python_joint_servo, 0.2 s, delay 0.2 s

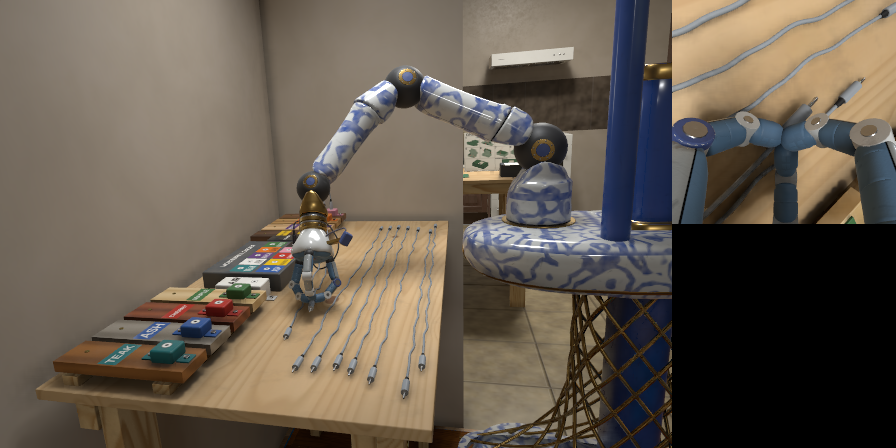R joints 2 57 33 89 10 35 -28, 528 311 29, -9 54 -84, 82 51 25, 1, tips 0 -9 134, 6 3 131, -8 7 134. Torso joints 580. Base. Camera 244 1155 395, 25 -94 -23, -97 -24 -6
arm.servo_j([0.042, 1.003, 0.574, 1.553, 0.183, 0.603, -0.496])
arm.gripper.move(0.001)
arm.move_thumb(0.000, -0.009, 0.134)
arm.move_index(0.006, 0.003, 0.131)
arm.move_middle(-0.008, 0.007, 0.134)
torso.move(0.580)
base.move(0.000, 0.000, 0.000)

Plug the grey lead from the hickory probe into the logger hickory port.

arm.servo_j([0.047, 0.960, 0.581, 1.560, 0.189, 0.632, -0.480])
arm.gripper.move(0.000)
arm.move_thumb(0.000, -0.005, 0.130)
arm.move_index(0.003, 0.001, 0.129)
arm.move_middle(-0.003, 0.001, 0.130)
